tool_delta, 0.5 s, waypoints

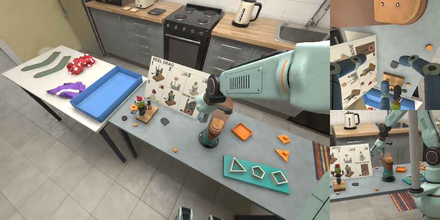R 166 517 394, -4 94 33, -83 15 -54, 65, tips 0 -47 146, 33 19 146, -32 19 147. Base. Camera 1517, 0 79 61, 100 0 0

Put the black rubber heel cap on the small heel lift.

R408565581492490593500i500500500m500500500 B500500500
